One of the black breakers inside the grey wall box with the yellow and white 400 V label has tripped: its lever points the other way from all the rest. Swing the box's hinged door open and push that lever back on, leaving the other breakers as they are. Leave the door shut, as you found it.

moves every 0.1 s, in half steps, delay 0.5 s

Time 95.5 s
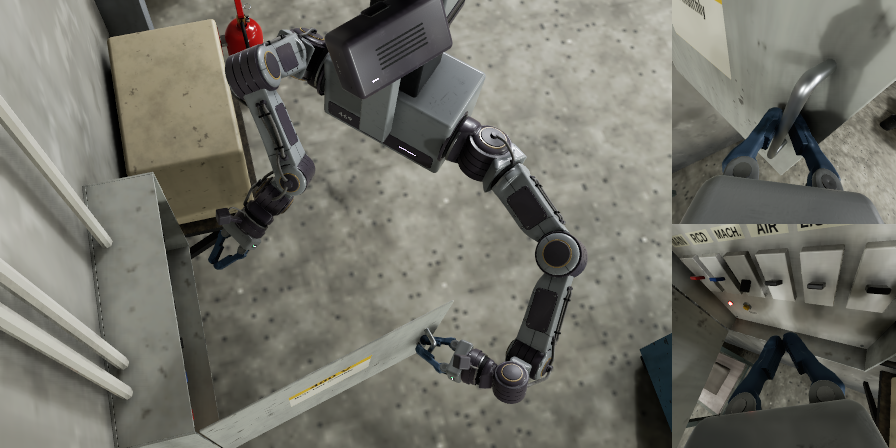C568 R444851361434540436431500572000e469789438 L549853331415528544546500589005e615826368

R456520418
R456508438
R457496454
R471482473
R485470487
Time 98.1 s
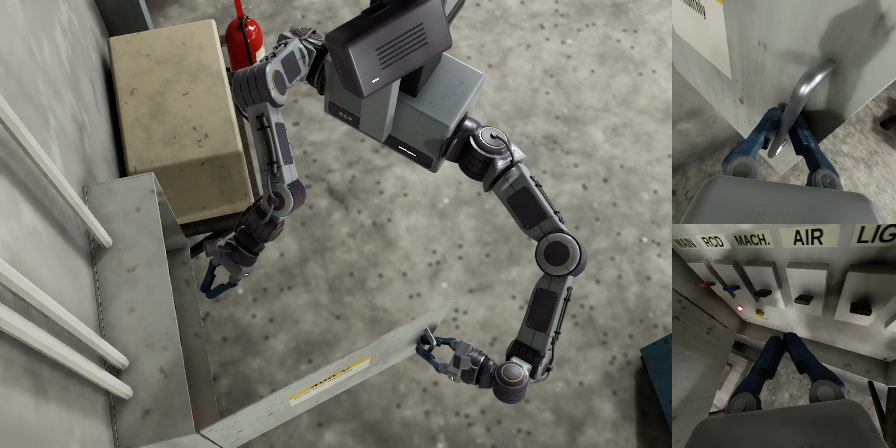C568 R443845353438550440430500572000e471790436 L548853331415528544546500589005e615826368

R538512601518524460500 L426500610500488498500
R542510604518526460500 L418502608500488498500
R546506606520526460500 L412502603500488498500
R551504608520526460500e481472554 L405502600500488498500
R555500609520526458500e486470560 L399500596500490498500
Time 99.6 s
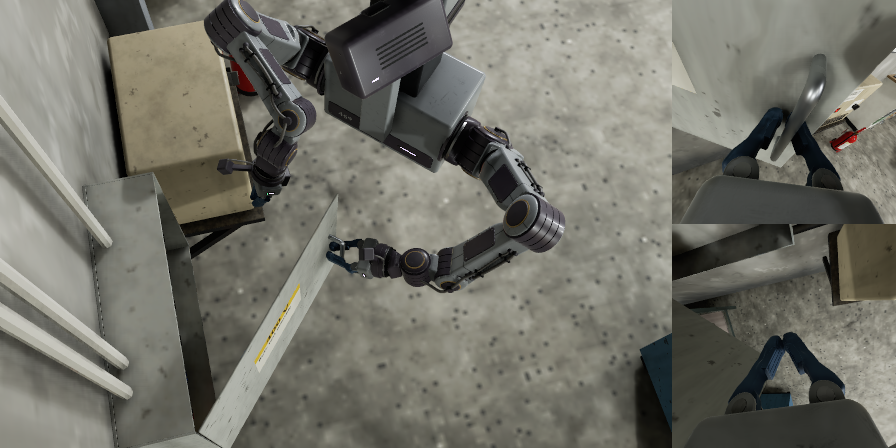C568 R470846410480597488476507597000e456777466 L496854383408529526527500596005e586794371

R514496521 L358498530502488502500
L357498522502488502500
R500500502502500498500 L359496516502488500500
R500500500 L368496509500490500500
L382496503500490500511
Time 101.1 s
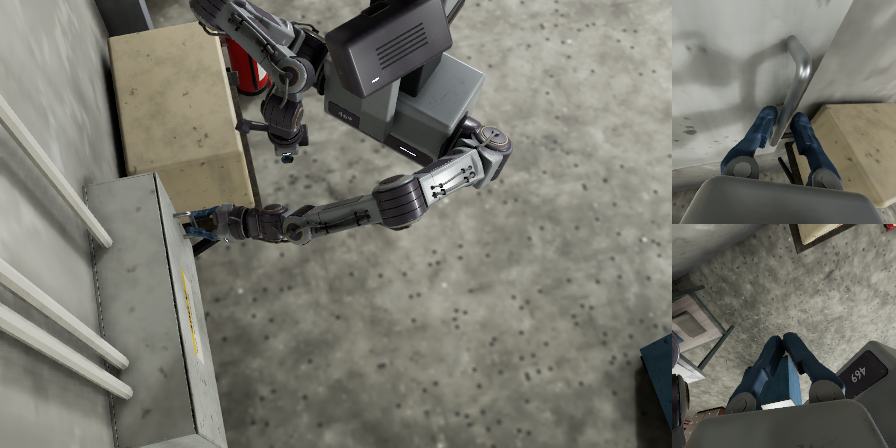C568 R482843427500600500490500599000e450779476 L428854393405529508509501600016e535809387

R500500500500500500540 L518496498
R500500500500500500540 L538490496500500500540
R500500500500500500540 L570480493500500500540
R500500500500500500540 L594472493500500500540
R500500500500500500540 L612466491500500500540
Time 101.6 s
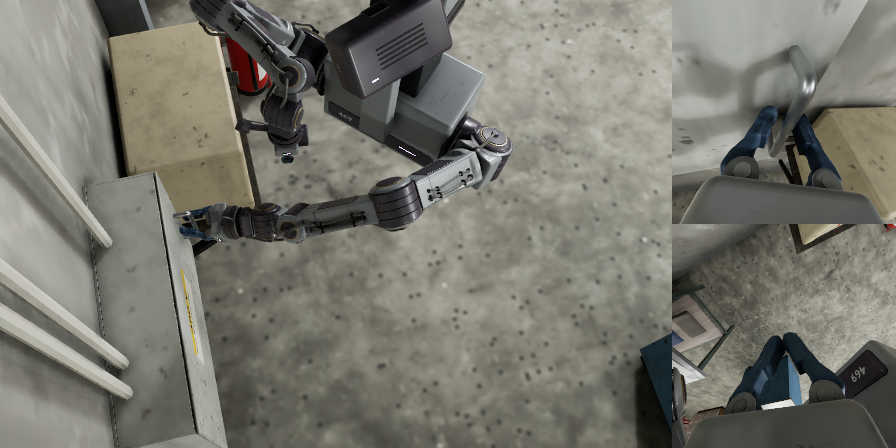C568 R482843427500600500490500599000e450779476 L427853393404529507508500600016e534810387

R502500500500500500540 L614466491502500500540
R502500500500500500540 L598470494502502500538
R500500500500500500536 L576476497
L546486498
hold
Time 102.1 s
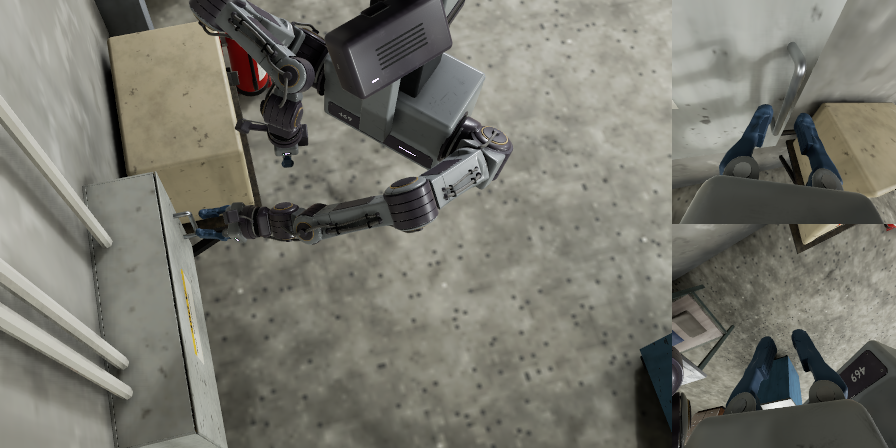C568 R481843427500600500490500599027e450779476 L441849392404528507507501600034e544800383

L508498499500500500500
hold
hold
L500500500
hold
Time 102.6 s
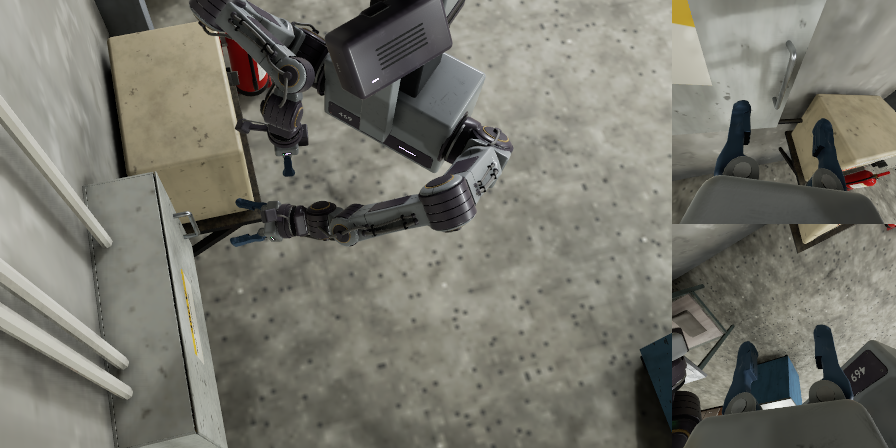C568 R482843427500600500490500599072e450779476 L456845391404528508508500600072e556792380

hold
hold
hold
hold
hold
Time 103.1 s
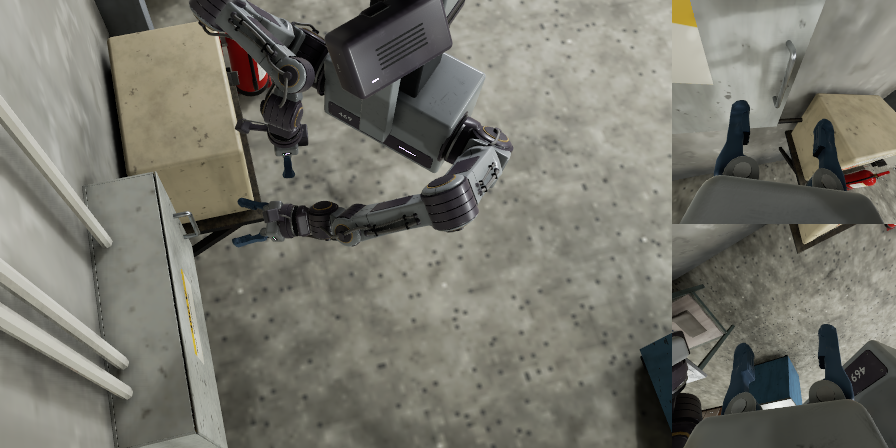C568 R481843427500600500490500599072e450779476 L456845391404528508508500600072e556792380

hold
hold
hold
hold
hold
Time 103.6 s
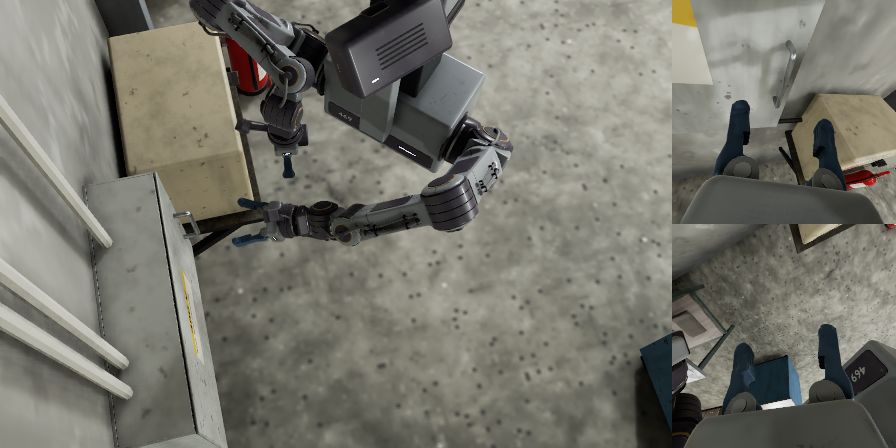C568 R481843427500600500490500599072e450779476 L456845391404528508508500600072e556792380

done
